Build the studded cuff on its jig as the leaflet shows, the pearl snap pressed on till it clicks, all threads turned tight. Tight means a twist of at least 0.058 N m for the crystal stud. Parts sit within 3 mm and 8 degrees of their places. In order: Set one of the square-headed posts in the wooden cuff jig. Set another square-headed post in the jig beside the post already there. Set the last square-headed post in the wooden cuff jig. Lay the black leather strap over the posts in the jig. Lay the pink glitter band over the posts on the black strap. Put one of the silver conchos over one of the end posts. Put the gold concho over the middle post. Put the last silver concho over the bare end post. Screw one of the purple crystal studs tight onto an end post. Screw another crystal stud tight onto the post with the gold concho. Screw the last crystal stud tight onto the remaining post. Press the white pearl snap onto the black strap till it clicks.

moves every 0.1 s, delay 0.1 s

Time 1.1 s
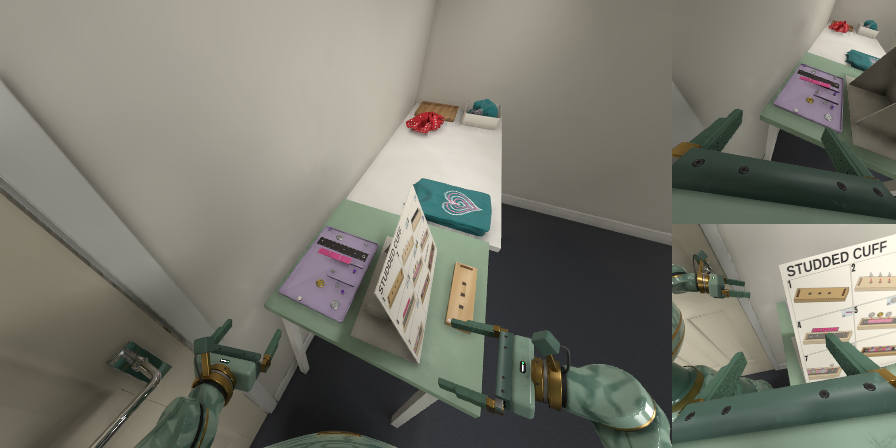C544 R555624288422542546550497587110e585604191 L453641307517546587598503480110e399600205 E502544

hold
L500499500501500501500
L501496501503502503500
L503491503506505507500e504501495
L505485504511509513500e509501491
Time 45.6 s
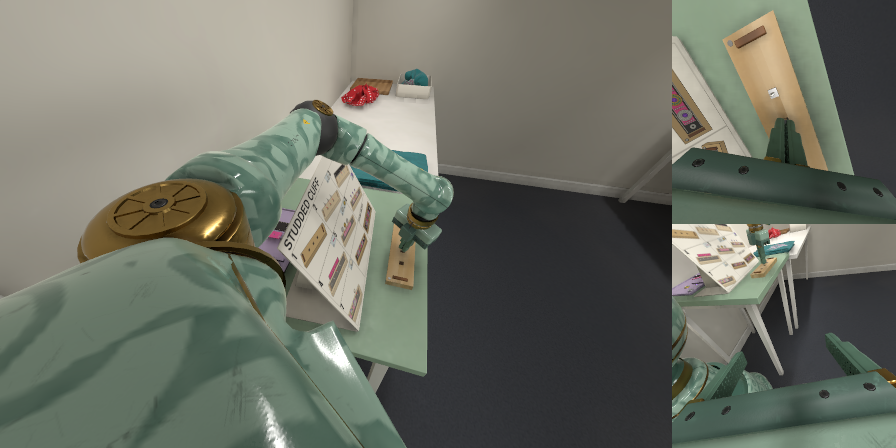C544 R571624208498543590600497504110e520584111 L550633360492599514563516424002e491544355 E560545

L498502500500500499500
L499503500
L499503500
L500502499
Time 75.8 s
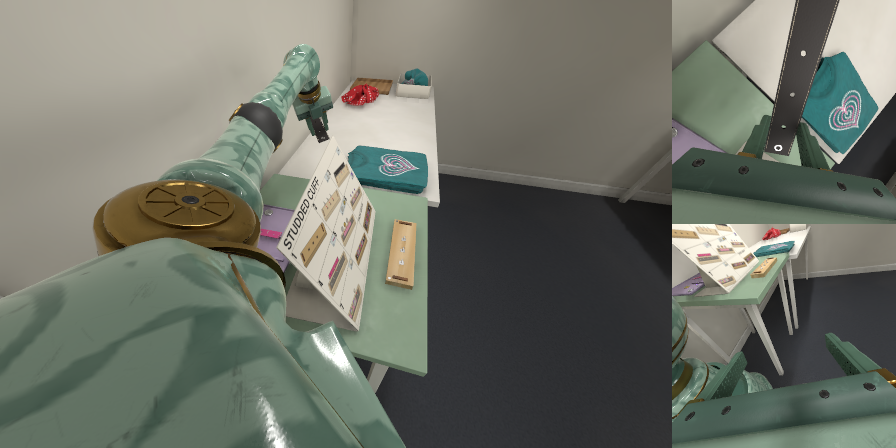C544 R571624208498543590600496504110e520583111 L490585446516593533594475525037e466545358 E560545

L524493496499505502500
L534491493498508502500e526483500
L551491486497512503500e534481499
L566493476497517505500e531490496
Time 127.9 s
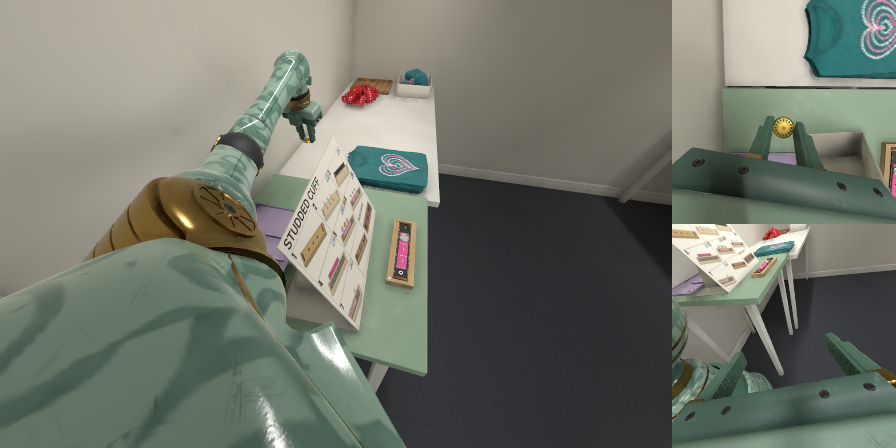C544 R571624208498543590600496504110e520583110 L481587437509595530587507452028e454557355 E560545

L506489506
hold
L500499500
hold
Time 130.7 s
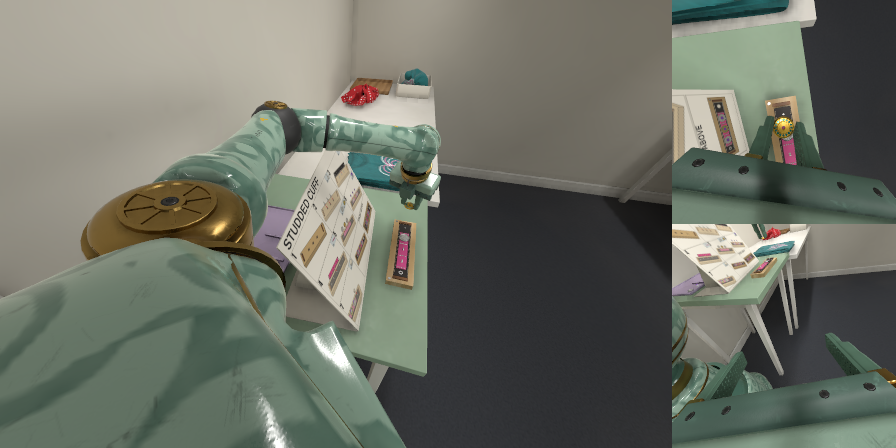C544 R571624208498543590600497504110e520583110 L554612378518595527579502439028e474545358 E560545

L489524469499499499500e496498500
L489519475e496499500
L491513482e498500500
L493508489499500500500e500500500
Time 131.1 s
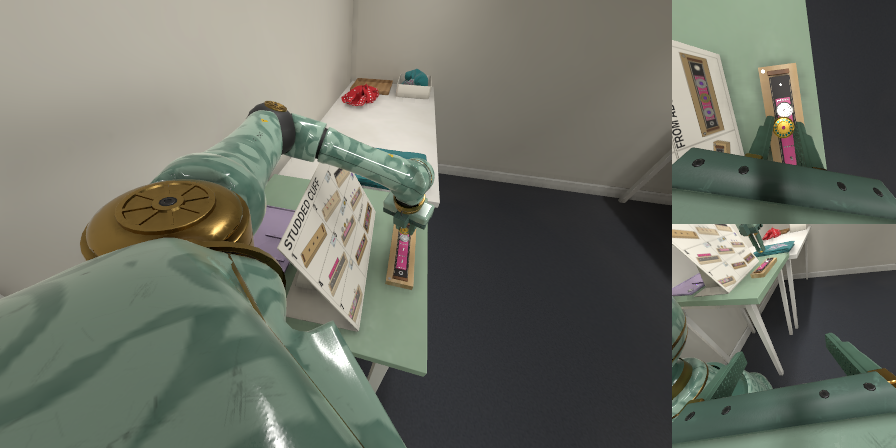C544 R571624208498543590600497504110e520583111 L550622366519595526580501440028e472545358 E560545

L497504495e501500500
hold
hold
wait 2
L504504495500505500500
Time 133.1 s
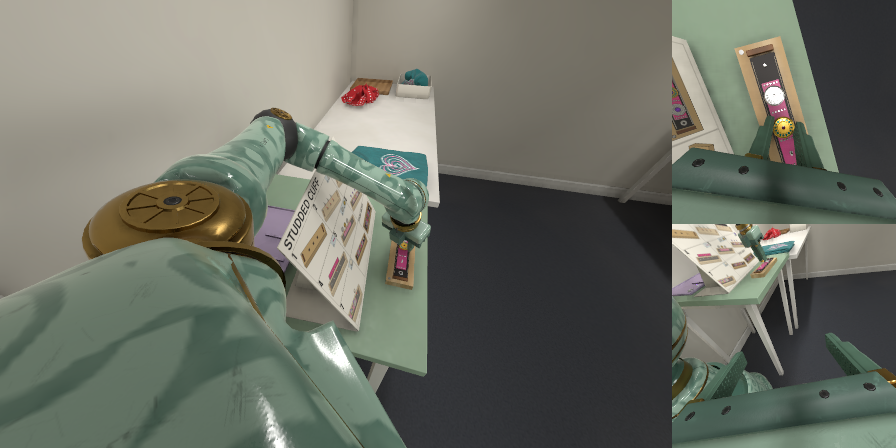C544 R571624208498543590600496504110e520583111 L550630360523595523570501429028e473548358 E560545

L500505500500500500500
L500504500
L499504499
L499504500
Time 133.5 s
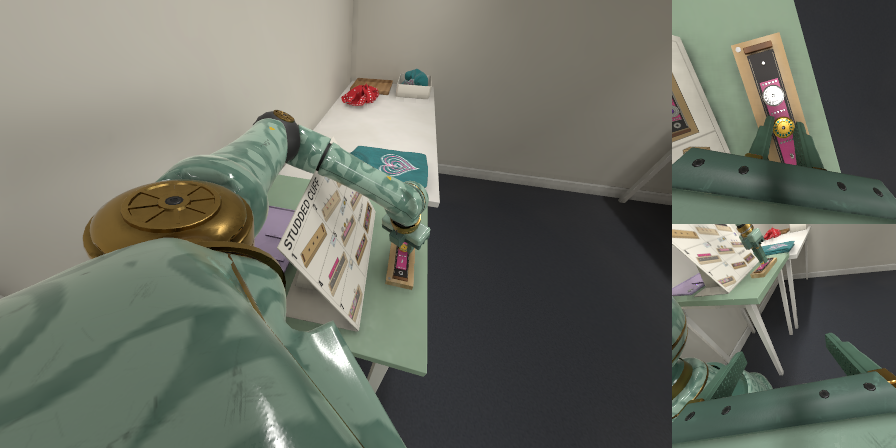C544 R571624208498543590600496504110e520583111 L551632360522595523570501429028e474549358 E560545

L500504500
L500504500
L500503500
L500503500
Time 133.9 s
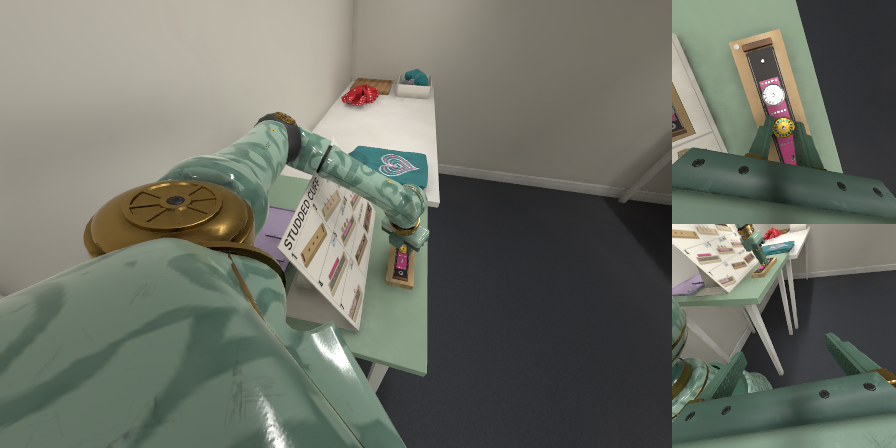C544 R571624208498543590600496504110e520583111 L551634360522595523570501429028e474550358 E560545

hold
L500500500
hold
hold
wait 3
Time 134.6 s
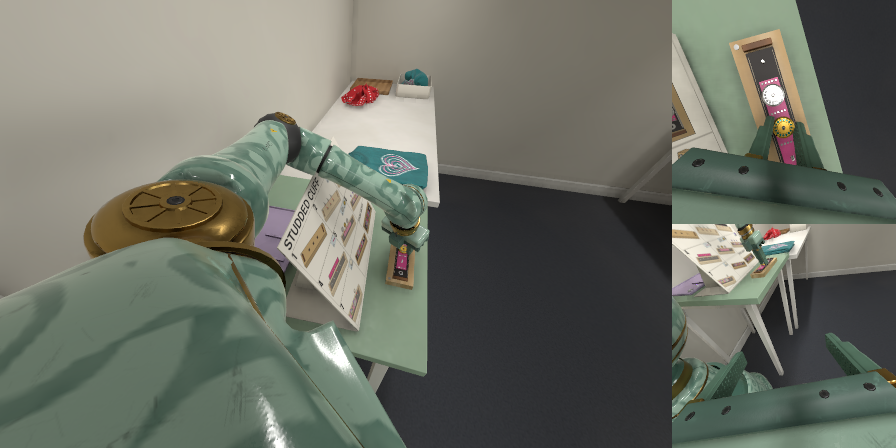C544 R571624208498543590600496504110e520583111 L551634360522595523570501429028e474550357 E560545

L500500500500500500510
L500500500500500500507
hold
hold
L499497499
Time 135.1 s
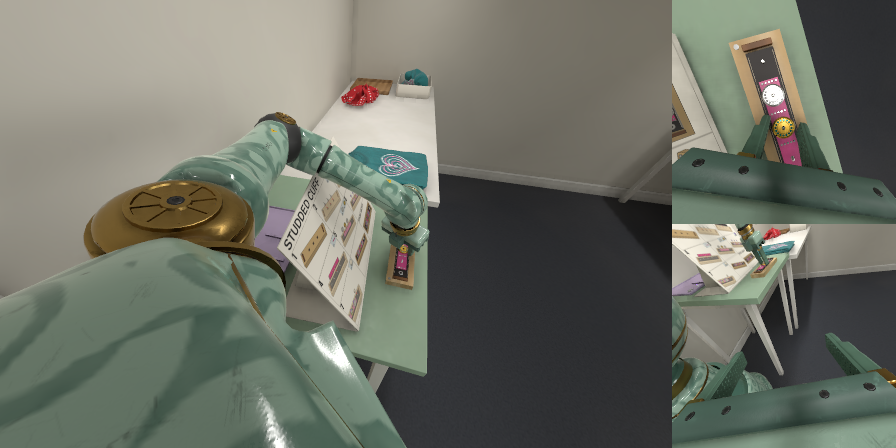C544 R571624208498543590600496504110e520583111 L551634360522595523570501429038e474550357 E560545

L499489499
L500481502500499500500
L500475508500494500500
L498472514500489501500
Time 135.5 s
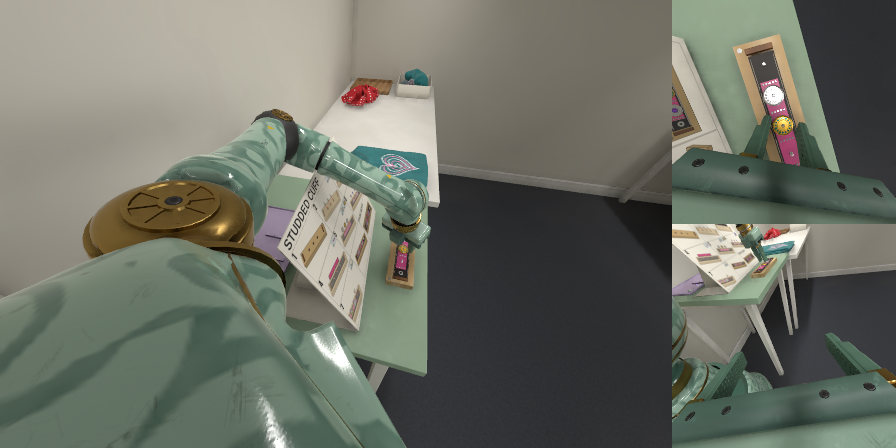C544 R571624208498543590600496504110e520583111 L551630360522595523570501429035e473548358 E560545

L496471520500485501503
L494473522500484500500
L493478518500487500500
L494483512501491500500
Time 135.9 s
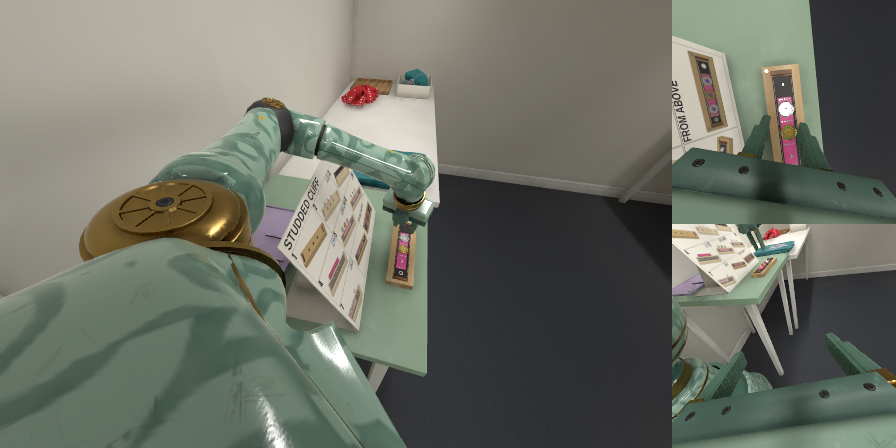C544 R571624208498543590600496504110e520583111 L549618368517595527583501445038e471544358 E560545

L497491506
L499497501500499501500
hold
L500500500500500500500
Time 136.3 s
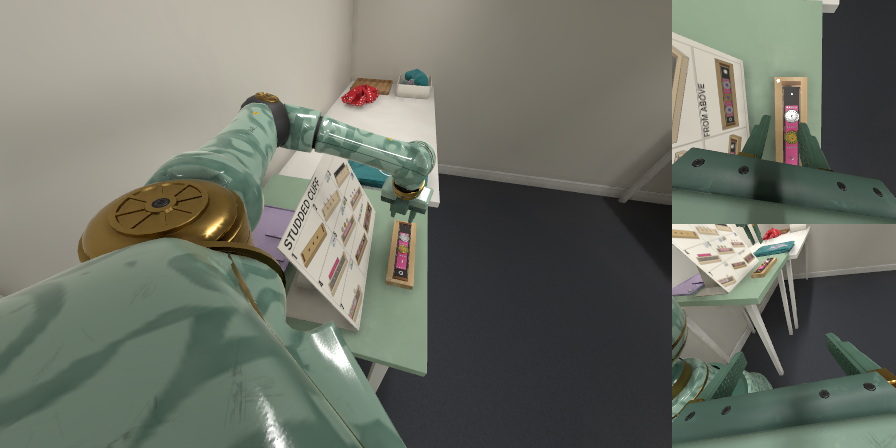C544 R571624208498543590600496504110e520583111 L548613371514595529587501451038e470542358 E560545

hold
L500498502
L503494506501501499500
L505490511503501499500
L507486516504502499500e500502500
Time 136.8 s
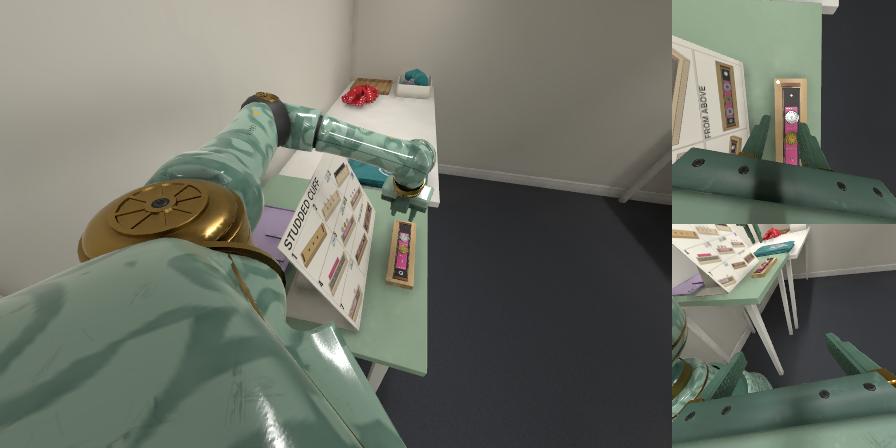C544 R571624208498543590600496504110e520583111 L548612372515594529587501451038e470542358 E560545

L508481522504503498500e500504500
L507477528505503498500e499504500
L505473532506502498500e498507499
L502470536507502498500e498507499
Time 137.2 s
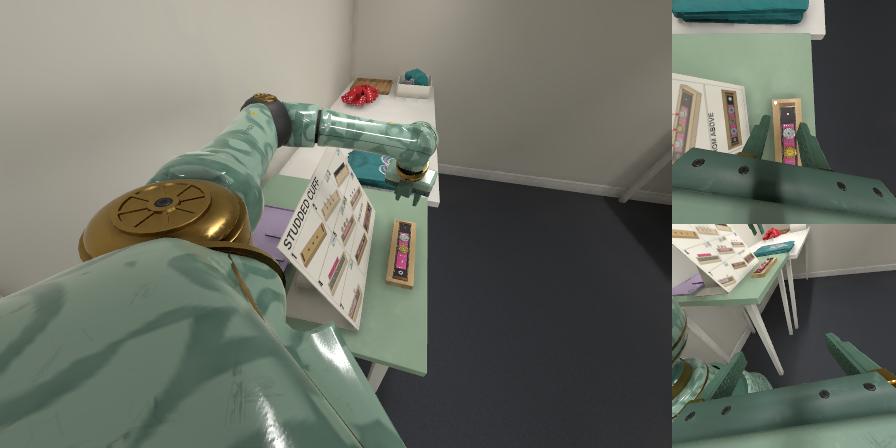C544 R571624208498543590600496504110e520583110 L552604381519592534585502448038e470543358 E560545

L497468540507502499500e497507499
L491466544507501500500e496507499
L484467546506500500500e495507499
L476469545505500501500e495507499
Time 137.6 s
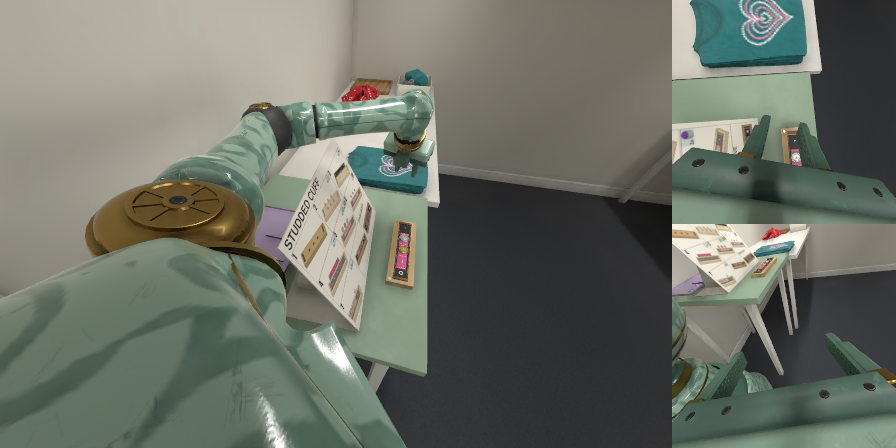C544 R571624208498543590600497504110e520583111 L551591399521588542584506446038e469546358 E560545

L468472545504500502500e494507499
L461477543502499502500e494507499
L455482539501498502500e493508499
L449487535499498503500e491507498
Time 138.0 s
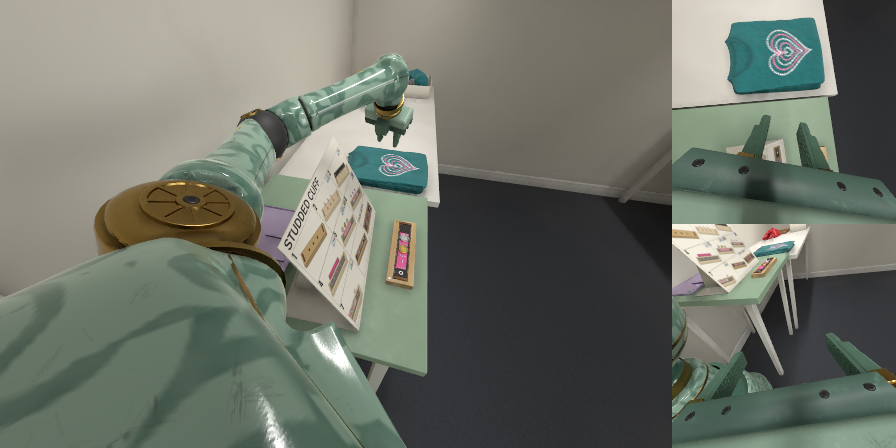C544 R571624208498543590600496504110e520583111 L538579418519587546584510446038e467549358 E560545

L446492530498499503500e492506499
L446497525497500503500e491506498
L447502519496500503500e491506498
L450506514495500502500e492506498
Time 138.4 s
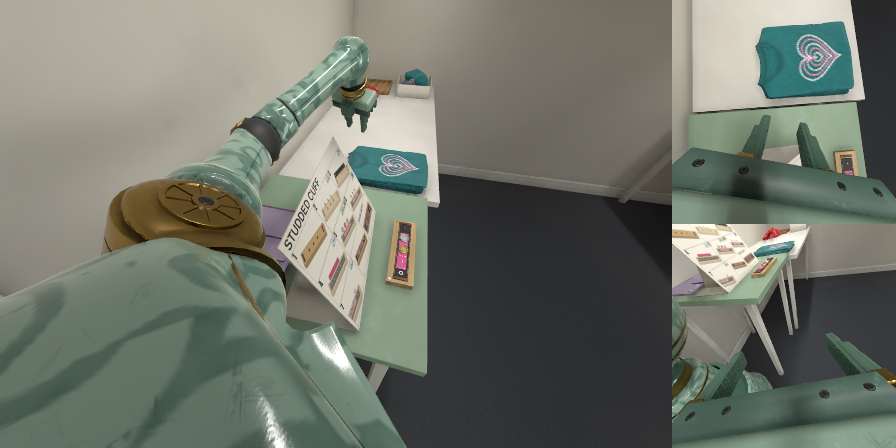C544 R571624208498543590600496504110e520583111 L516576432516589543584511447038e463552357 E560545

L454508510495500502500e493505498
L458509506495501502500e494505498
L465509502495501501500e495504499
L472509501496501500500e495503499
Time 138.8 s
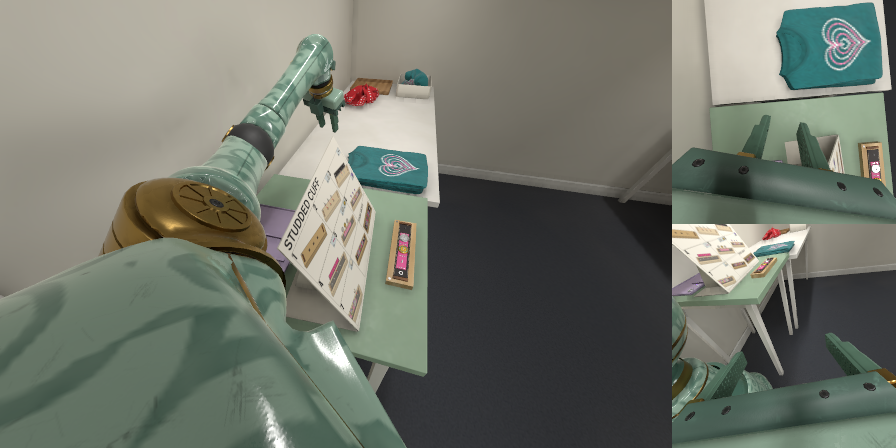C544 R571624208498543590600496504110e520583111 L495579437514593535583509445038e460554356 E560545

L479507500497501500500e496501500
L485505499497500501500e497501498
L491503499e499501499
hold
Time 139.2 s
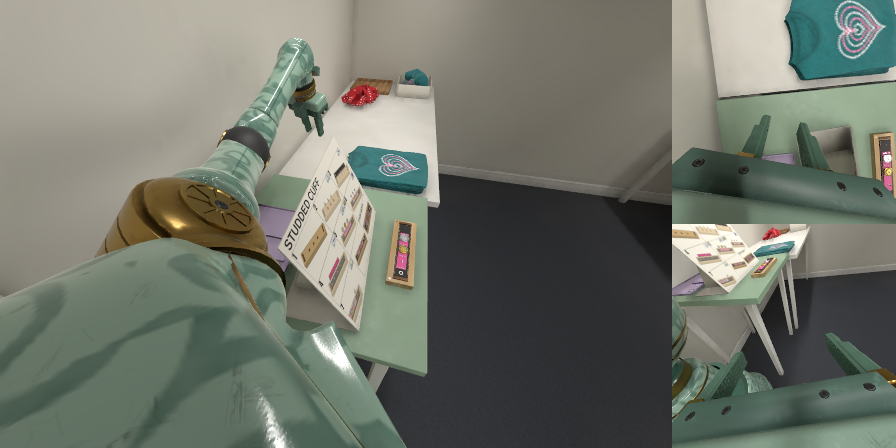C544 R571624208498543590600496504110e520583111 L486583437514595529582505443038e458555356 E560545

L500500500500500500500
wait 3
L500499499
hold
hold
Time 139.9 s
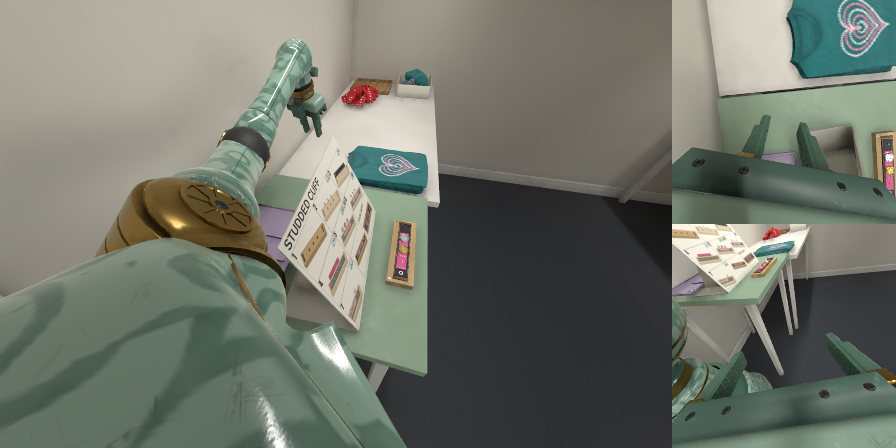C544 R571624208498543590600496504110e520583111 L485583437514595529582505443038e458555356 E560545

hold
L496507494499498500500
L492515488498495499500
L489519486497494499500
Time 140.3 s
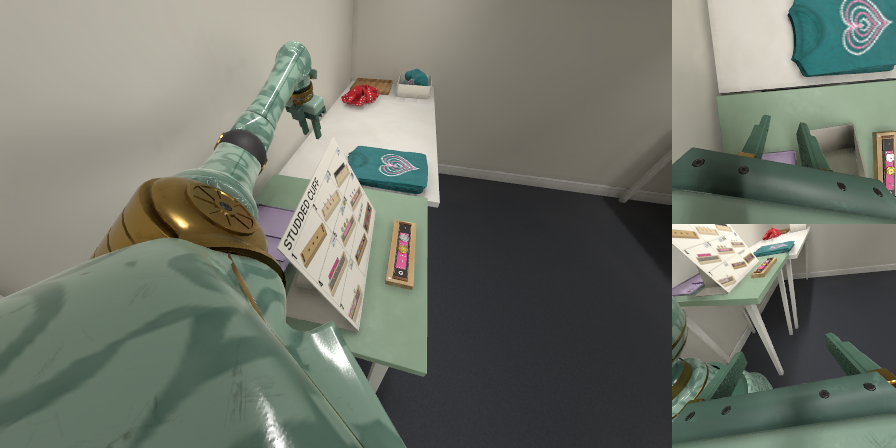C544 R571624208498543590600497504110e520583111 L484585435513595528584505445038e456556355 E560545

L489519486497494499500
L490519487497494499500
L490519486496494499500
L489520482496494499500
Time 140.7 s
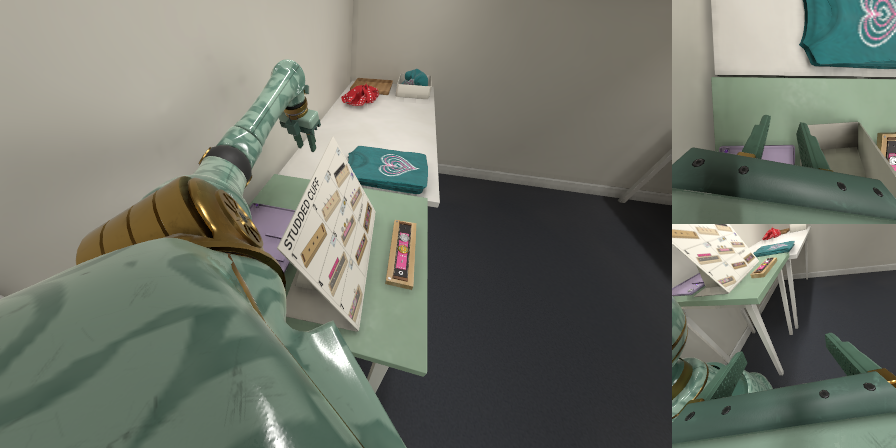C544 R571624208498543590600496504110e520583111 L479594430512596526588501453038e448562352 E560545

L488522477496492499500
L484527468495489500500
L480533458494487499500
L478533450493486499500
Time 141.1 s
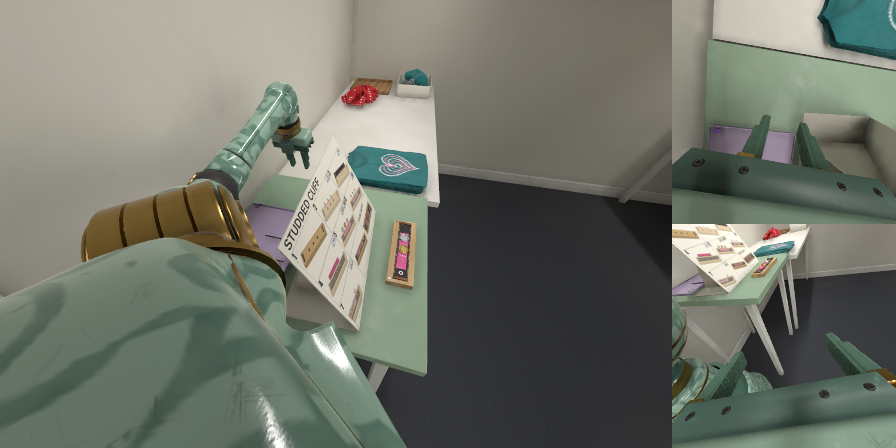C544 R571624208498543590600497504110e520583110 L473604418510597522594498466038e440571345 E560545

L479531444493485500500e476532461
L481528440493485500500e476528458
L483525439493486500500
L485521438493487501500
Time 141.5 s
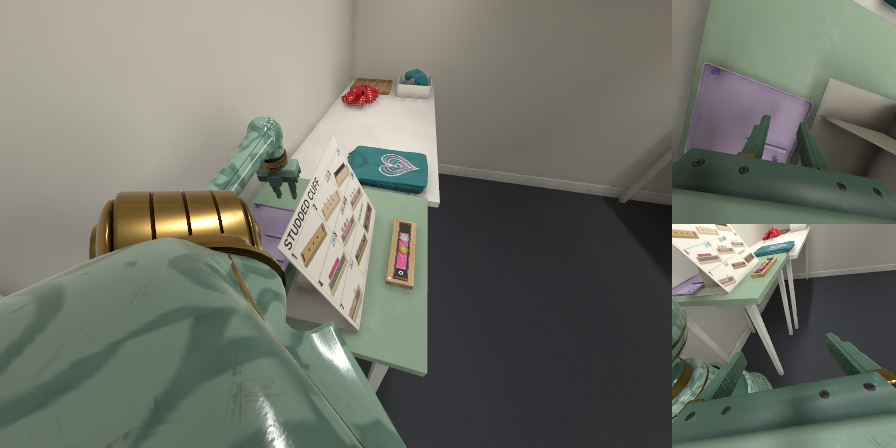C544 R571624208498543590600496504110e520583110 L464617394507599515599495488038e429586328 E560545

L486519435493487501500
L488516435494487500500e477506451
L489515434494487501500e480504449
L490514433494487501500e482500448
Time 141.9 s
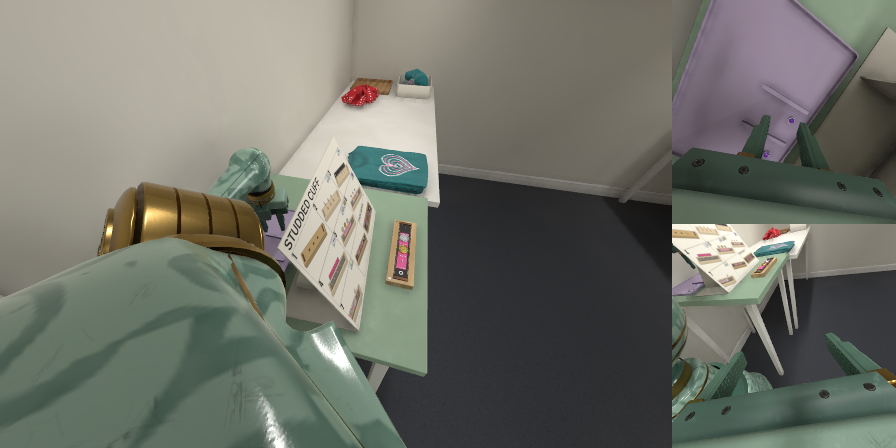C544 R571624208498543590600496504110e520583111 L457624367504600509600496508038e418590307 E560545

L491513434494487501500e485498446
L493513441494488501500e491498450
L495514451495490501500e498501456
L498518468496494500500
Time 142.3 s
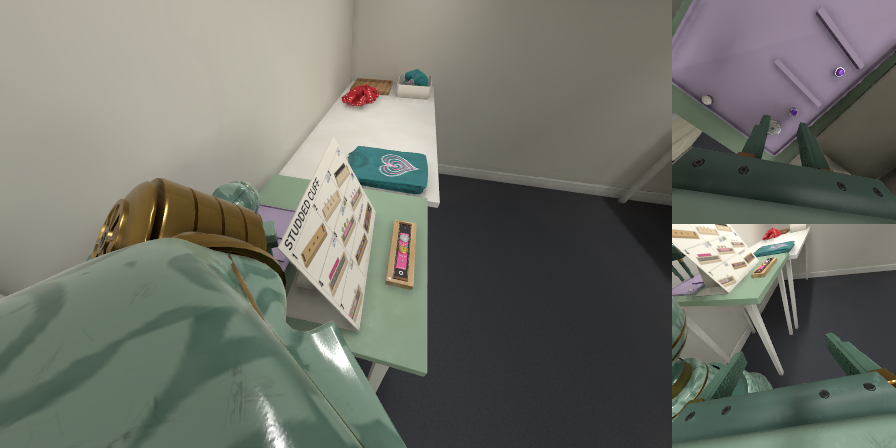C544 R571624208498543590600496504110e520583111 L452630340500600503596499527038e411591284 E560545

L500519485498497500500
L501513495
L501505498499500500500
hold
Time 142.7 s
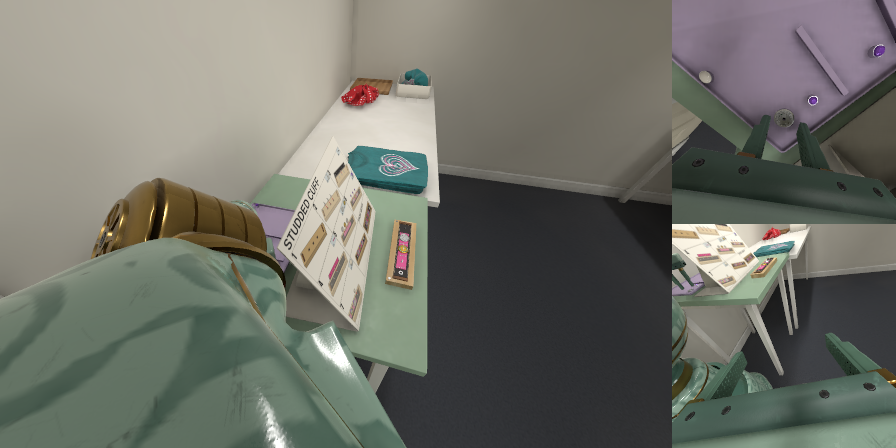C544 R571624208498543590600496504110e520583110 L452636334500600500595500531038e414593273 E560545

hold
L500501500
L499502501
L499504501
L499504501
